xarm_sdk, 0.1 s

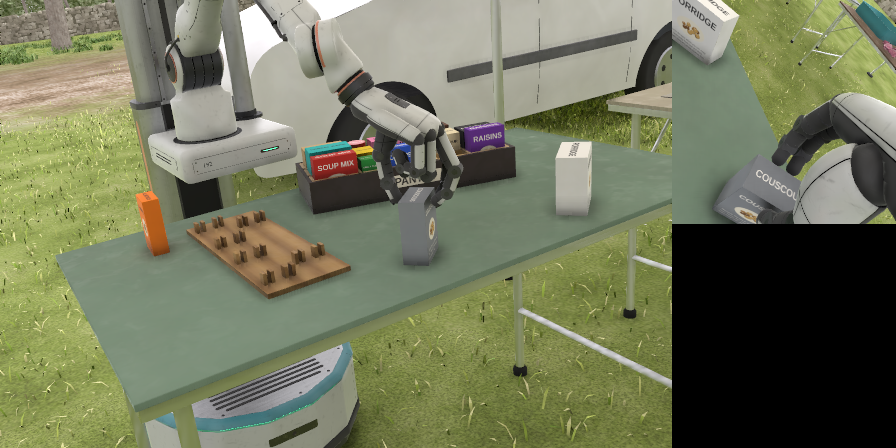R 773 118 118, 0 0 -100, 76 65 0, 53, tips 22 30 177, 34 104 178, 9 104 178, -14 57 93, -30 55 84. Base. Camera 1699 -524 491, -83 43 -34, 50 86 -12
arm.set_servo_cartesian([773.1, 118.0, 117.6, -179.9, -0.1, 130.2])
arm.set_gripper_position(330)
arm.move_thumb(21.6, 30.0, 176.5)
arm.move_index(33.6, 104.2, 177.8)
arm.move_middle(9.0, 104.2, 177.6)
arm.move_ring(-14.1, 56.8, 93.1)
arm.move_little(-30.0, 55.5, 84.2)
base.move(0.0, 0.0, 0.0)

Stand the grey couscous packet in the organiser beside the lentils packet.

arm.set_servo_cartesian([773.0, 118.3, 114.7, -180.0, -0.1, 130.2])
arm.set_gripper_position(263)
arm.move_thumb(21.6, 35.4, 176.0)
arm.move_index(33.6, 100.1, 177.7)
arm.move_middle(9.0, 100.1, 177.5)
arm.move_ring(-14.1, 57.3, 91.6)
arm.move_little(-29.8, 56.0, 82.9)
base.move(0.0, -0.2, 0.0)
